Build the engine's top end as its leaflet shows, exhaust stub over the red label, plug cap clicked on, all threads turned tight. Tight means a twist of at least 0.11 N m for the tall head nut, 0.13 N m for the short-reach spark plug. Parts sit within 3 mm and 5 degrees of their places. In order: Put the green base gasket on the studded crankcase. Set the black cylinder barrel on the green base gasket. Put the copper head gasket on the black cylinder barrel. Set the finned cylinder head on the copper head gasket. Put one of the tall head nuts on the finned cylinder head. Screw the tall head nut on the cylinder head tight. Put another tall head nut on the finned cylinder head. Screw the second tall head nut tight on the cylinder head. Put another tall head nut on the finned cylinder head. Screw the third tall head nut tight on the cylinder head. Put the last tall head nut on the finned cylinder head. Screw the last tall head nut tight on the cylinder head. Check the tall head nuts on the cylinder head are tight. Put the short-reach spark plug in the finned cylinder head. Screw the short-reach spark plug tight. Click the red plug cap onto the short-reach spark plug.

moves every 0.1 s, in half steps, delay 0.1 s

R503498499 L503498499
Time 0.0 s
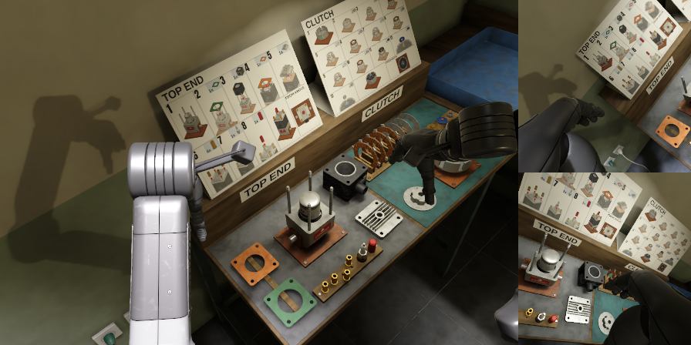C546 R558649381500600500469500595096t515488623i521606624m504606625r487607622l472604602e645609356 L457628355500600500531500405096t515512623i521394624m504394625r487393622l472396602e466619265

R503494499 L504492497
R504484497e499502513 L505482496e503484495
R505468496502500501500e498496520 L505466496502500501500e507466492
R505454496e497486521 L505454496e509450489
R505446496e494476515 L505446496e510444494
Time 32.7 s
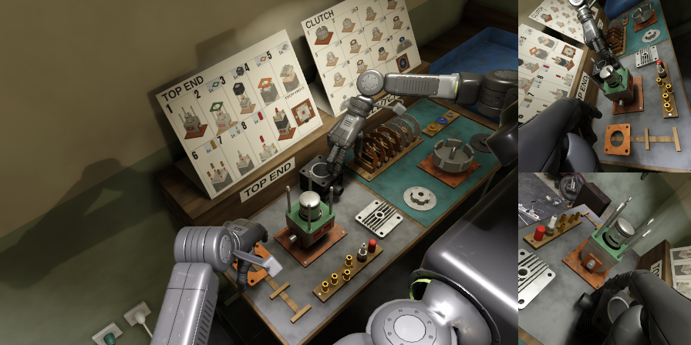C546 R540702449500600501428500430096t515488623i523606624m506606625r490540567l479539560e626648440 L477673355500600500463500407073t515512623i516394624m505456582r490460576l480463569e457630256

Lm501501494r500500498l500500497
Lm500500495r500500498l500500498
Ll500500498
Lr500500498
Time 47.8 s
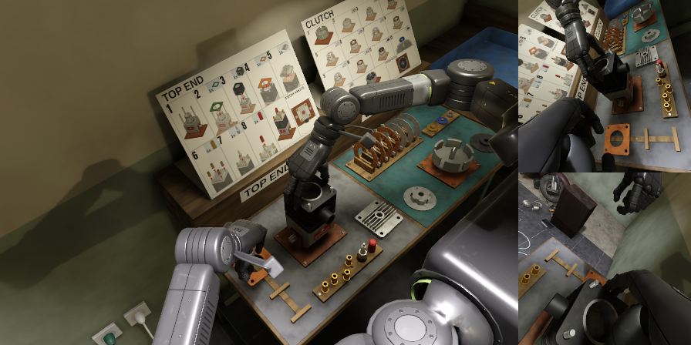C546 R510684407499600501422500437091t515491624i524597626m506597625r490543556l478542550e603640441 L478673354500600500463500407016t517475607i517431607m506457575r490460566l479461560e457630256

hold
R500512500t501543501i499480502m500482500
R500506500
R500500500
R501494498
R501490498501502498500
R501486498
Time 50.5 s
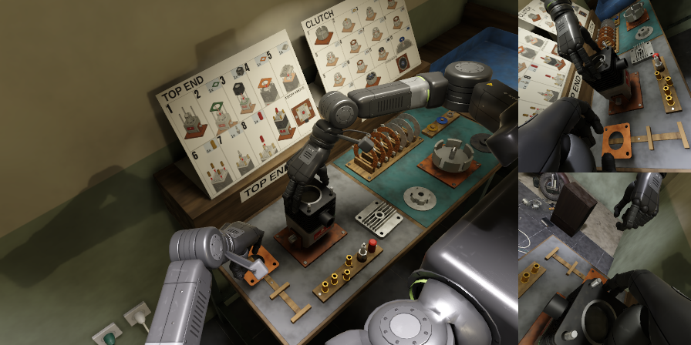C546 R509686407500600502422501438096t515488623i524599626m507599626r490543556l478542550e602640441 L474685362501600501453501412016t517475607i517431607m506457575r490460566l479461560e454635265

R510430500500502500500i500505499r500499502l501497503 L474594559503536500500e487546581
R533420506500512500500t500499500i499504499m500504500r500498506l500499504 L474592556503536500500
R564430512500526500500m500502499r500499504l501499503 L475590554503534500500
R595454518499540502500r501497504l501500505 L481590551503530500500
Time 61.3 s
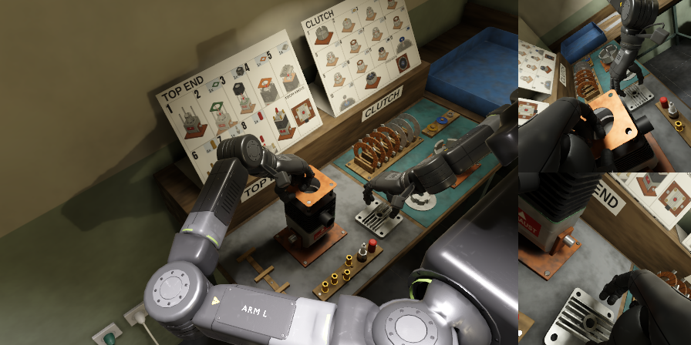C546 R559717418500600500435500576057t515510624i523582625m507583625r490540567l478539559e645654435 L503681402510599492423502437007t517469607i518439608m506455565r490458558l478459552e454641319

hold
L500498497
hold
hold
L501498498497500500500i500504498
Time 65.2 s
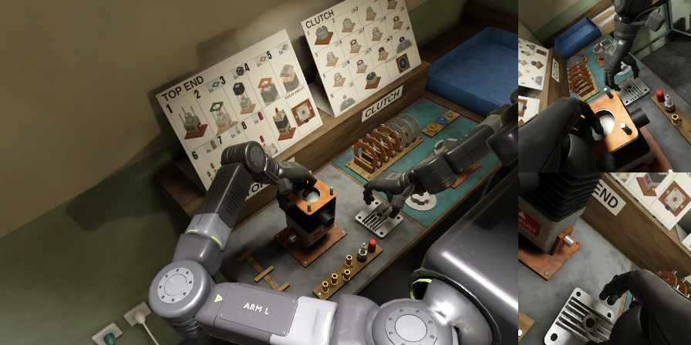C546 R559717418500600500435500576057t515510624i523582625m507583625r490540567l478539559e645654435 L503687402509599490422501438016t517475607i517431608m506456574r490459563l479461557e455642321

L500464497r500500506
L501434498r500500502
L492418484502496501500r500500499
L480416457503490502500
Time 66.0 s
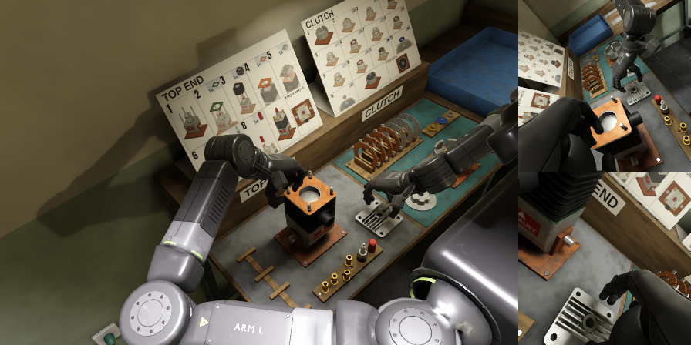C546 R559717418500600500435500576057t515510624i523582625m507583625r490540567l478539559e645654435 L495669389507600493431500428016t517475607i517431608m506457574r490459566l478461559e450633307

L444494387504464508500
L444494390504464508500
L446498394505466507500
L447504395503470505500
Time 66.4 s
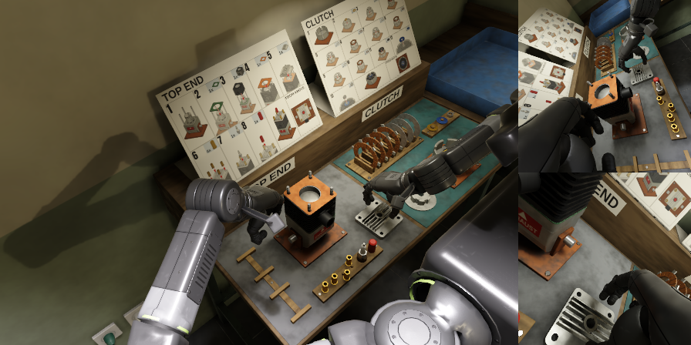C546 R559717417500600500435500576057t515510624i523582625m507583625r490540567l478539559e645654435 L484668368502600498450499413016t517475607i517431608m506457574r490459566l478461559e450631279

L460512418503478505500
L477524452500486503500
L491524483
L498516499500498500500
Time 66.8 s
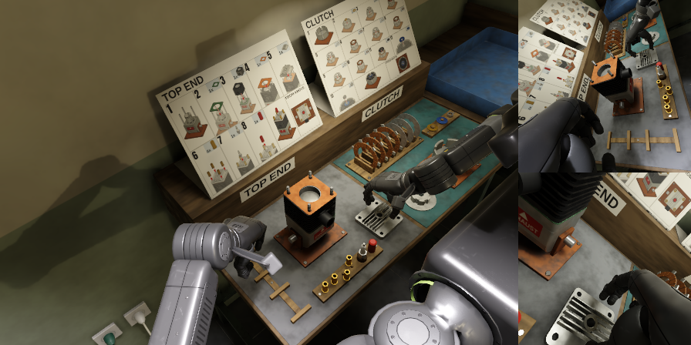C546 R559717417500600500435500576057t515510624i523582625m507583625r490540567l478539559e645654435 L477671354500600500463500407016t517475607i517431608m506457574r490459566l478461559e457629257

hold
hold
hold
hold
hold
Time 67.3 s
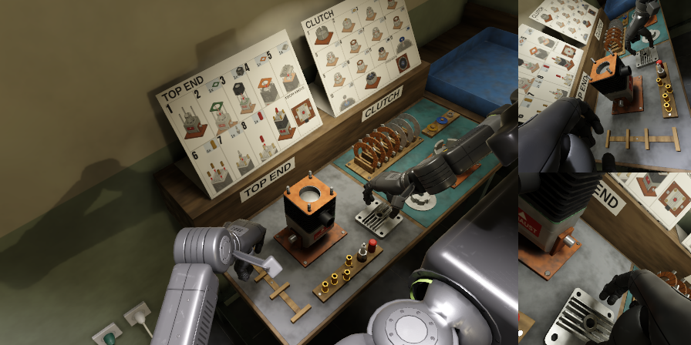C546 R559717417500600500435500576057t515510624i523582625m507583625r490540567l478539559e644654435 L477673354500600500463500407016t517475607i517431608m506457574r490459566l478461559e457630256

L500498503
hold
L500498503
hold
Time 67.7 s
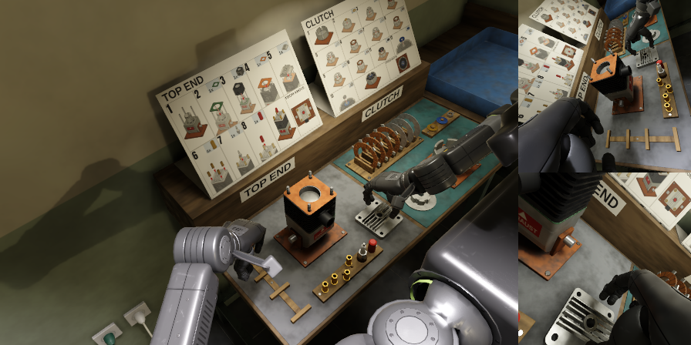C546 R559717417500600500435500576057t515510624i523582625m507583625r490540567l478539559e644654435 L477673354500600500463500407016t517475607i517431608m506457574r490459566l478461559e457630256

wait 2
Lt500501501i500499502
Lt500506508i498492510
Lt500519516i497478516
Lt501529515i499471513
Lt499529508i501477506
Li501489501
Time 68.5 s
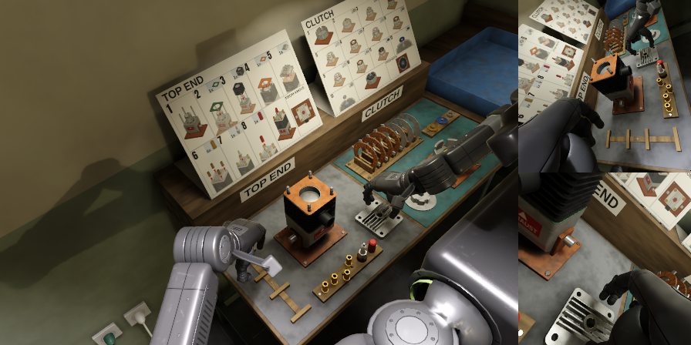C546 R559717417500600500435500576057t515510624i523582625m507583625r490540567l478539559e644654435 L477673354500600500463500407045t518493622i514409624m506457574r490459566l478461559e457630256

Lt497507499i500494499
Lt498503499
hold
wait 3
R500508500 L502500501t500492501i500503501
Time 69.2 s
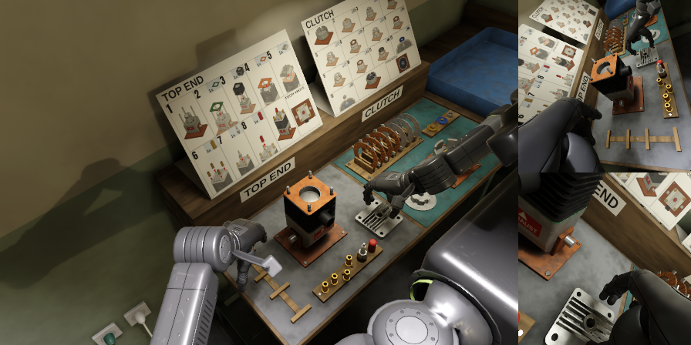C546 R559717417500600500435500576057t515510624i523582625m507583625r490540567l478539559e645654435 L477673354500600500463500407071t515512623i515396624m506457574r490459566l478461559e457630256

R500520497 Lt500487501i500509501
R500534497 Lt500485501i500512501
R501538498 L502500501t500487500i500512500
R502532501 Lt500487500i500511500
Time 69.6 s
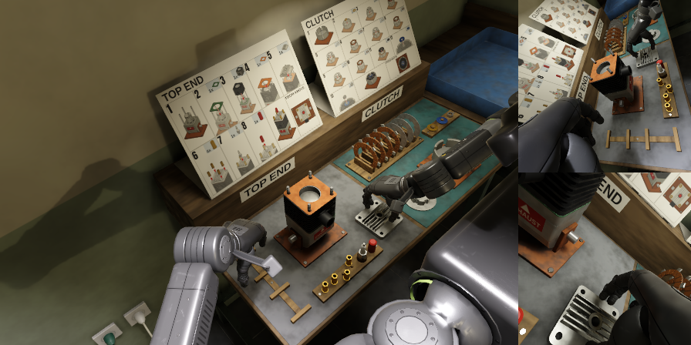C546 R559721417500600500435500576057t515510624i523582625m507583625r490540567l478539559e644655434 L477673355500600500463500407051t515498624i515407626m506457574r490459566l478461559e457630256

R500520500e494504501 Lt500486500i500512500
R500510500 L500500500t500486500i500512500
R500502500 Lt500489500i500511500
Lt500491500i500512500
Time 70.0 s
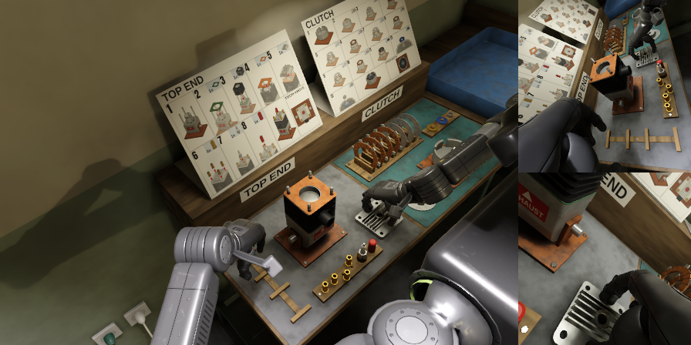C546 R559725417500600500435500576057t515510624i523582625m507583625r490540567l478539559e643657434 L477673355500600500463500407027t515481624i515422626m506457574r490459566l478461559e457630256

R502498501 Lt500503500i500503500
Lt500497499i500506499m500500499r500500498l501499499
Lt500499500i500503500m500500501r500501500l501500501
Lt500496500i500505500
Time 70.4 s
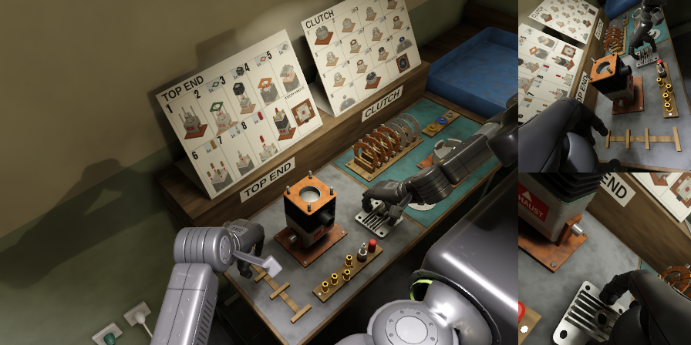C546 R559725417500600500435500576057t515510624i523582625m507583625r490540567l478539559e643657434 L477673355500600500463500407019t515477624i515430625m506457574r490459565l479461559e457630256

Lt500497500m500500501r500500501l500500501
Li500503500
Rt500505500i500495500m500495500 Lt501493499i501507499m500500497r500500498l500500498
Lt500501500i500501500m499500500r500500499l500500499
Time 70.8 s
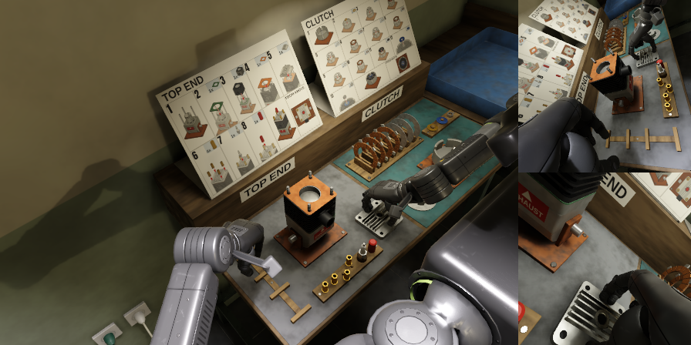C546 R559725417500600500435500576057t515510625i523582625m507583625r490540567l478539559e643657434 L477673355500600500463500407014t515474624i515434625m506457574r490460566l479461560e457630256

Rt500505500i500495500m500495500 Lt500500501l500500501
Rt500504500i500495500m500495500 Lm500500501r500500501l500500501
Rt500504500i500495500m500495500 Li499498500
Rt500504500i501500500m500495500
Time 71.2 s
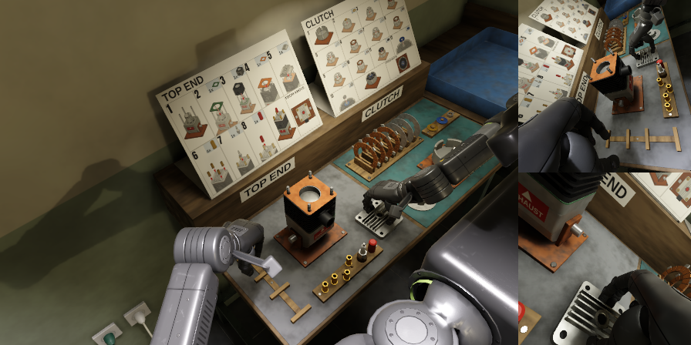C546 R559725417500600500435500576045t515516625i523576626m507576625r490540567l478539559e643657434 L477673355500600500463500407012t515473625i516435625m506457574r490460566l479461560e457630256

Rt500501500i500499500m500499500r500500499
Rt501515497i499492498m499494498r500500498l501500499
Rt502529493i498485497m499487496r500500497l501500497
Rt503538487i498480495m499482493r500500497
R500492500t503536488r500500497l500500497
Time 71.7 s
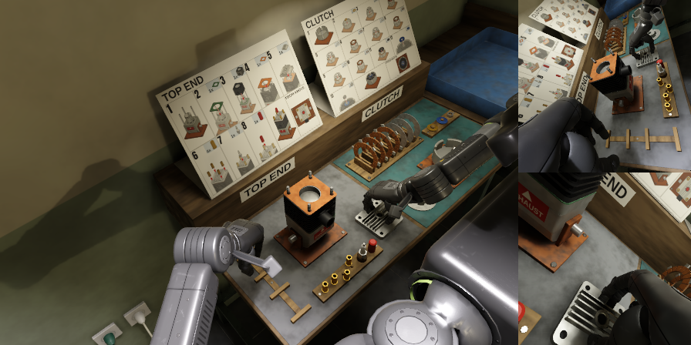C546 R559725417500600500435500576041t515519624i523575625m506575625r490540564l479539557e643657434 L477673355500600500463500407013t515473625i515434625m506457574r490460566l479461560e457630256

R500482500t504537487i498479495m499480494r500500497
R500460500500494500500r500500497l500501498
R502436501500486500500r500500497l501501498
R500408503500474500500
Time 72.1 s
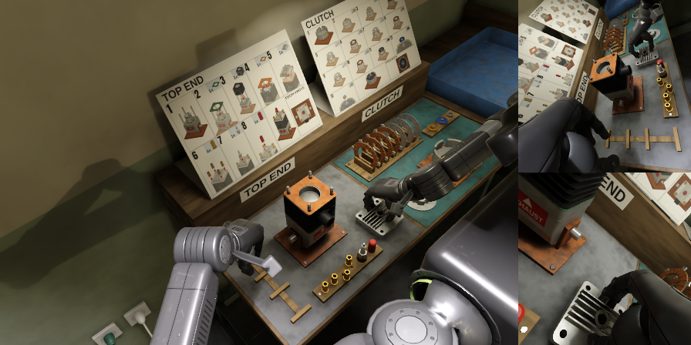C546 R559721417500600500434500575040t516519624i523574625m505574625r490540561l479540555e644656434 L477673355500600500463500407013t515473625i515434625m506457574r490460566l479461560e457630256

R499388502500462500500t503537487m500481493r500501497l500501498
R499376502500452500500e543414503
R499372502497446500500
R496374499497440500500r500501499l500501498
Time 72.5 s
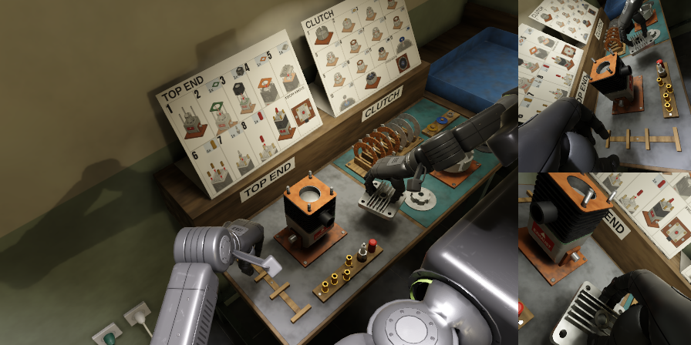C546 R559701418501600500417501556040t516519624i523574625m506574625r490541558l479541552e650644435 L477673355500600500463500407013t515473625i515434625m506457574r490460566l479461560e457630256

R487376497499436502500
R469382494502434501500
R446392488502432501500t502538487r499501499
R420410483500430500500
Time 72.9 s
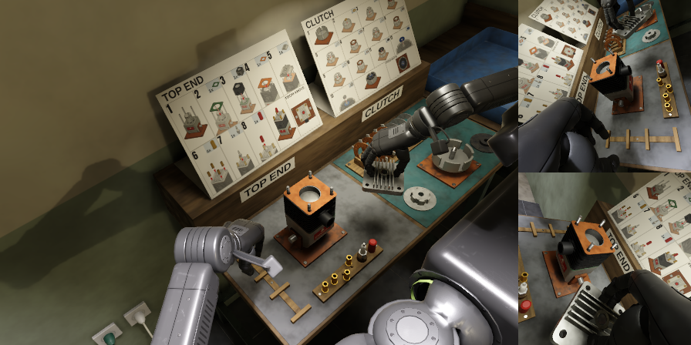C546 R555679417500600500402500518040t516519624i523574625m506574625r490541557l478542551e656631434 L477673355500600500463500407013t515473625i515434625m506457574r490460566l479461560e457630256

R400434478500430500500e391474539 Le500500500
R389456476500434500500e373482535
R383472474499436502500e363492525
R382482476499442502500e358504519
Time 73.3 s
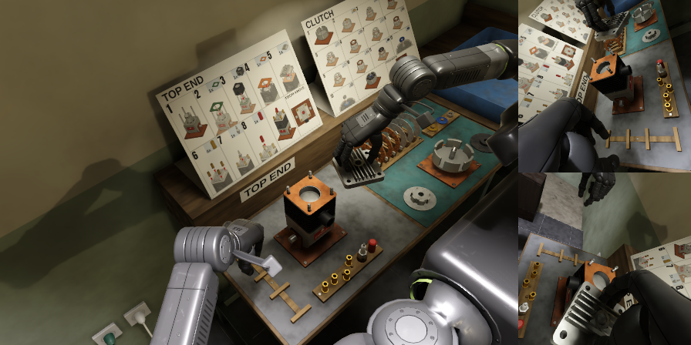C546 R536667413500600501404501474040t515519624i523574625m506574626r490542556l478542550e637626441 L477673355500600500463500407013t515473625i515434625m506457574r490460566l479461560e457630256

R383486474499448502500e355506506
R396494477502456501500e374508495
R422510482502466501500e403514490
R453522489502478501500e441516492
